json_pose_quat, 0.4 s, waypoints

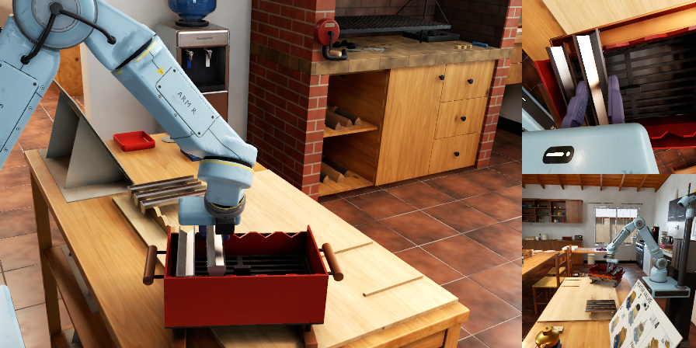R 533 16 160, 18 42 -89, 91 -40 0, 29. Base. Camera 123 -796 657, 47 79 -38, 87 -50 4
{"arm": {"position": [0.533, 0.016, 0.160], "rotation": [0.131, -0.814, -0.530, -0.199], "gripper": 0.029}, "base": [0.000, 0.000, 0.000]}

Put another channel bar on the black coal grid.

{"arm": {"position": [0.532, 0.016, 0.144], "rotation": [0.130, -0.814, -0.530, -0.199], "gripper": 0.000}}
